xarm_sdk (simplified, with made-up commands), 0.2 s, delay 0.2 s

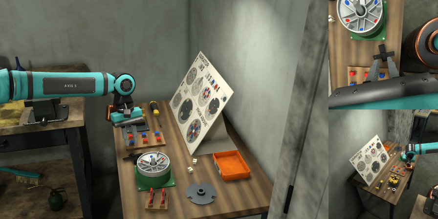R 568 246 72, 13 -25 -96, -88 -47 1, 24. Camera 748 -791 826, -4 86 -51, 100 4 -2
arm.set_servo_cartesian([567.6, 246.0, 71.7, 179.6, -16.4, -62.1])
arm.set_gripper_position(184)

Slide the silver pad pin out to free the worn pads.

arm.set_servo_cartesian([568.0, 329.8, 117.8, 179.7, -9.1, -68.4])
arm.set_gripper_position(262)
